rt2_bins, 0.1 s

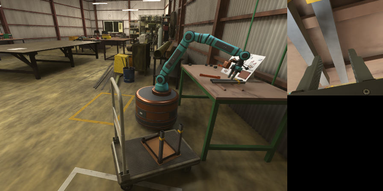R 676 -443 797, -34 1 -94, 0 -100 -1, 47. Base. Camera -163 -1858 1214, -1 91 -40, 100 1 1

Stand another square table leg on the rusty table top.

0 128 128 122 128 128 128 147 128 128 128
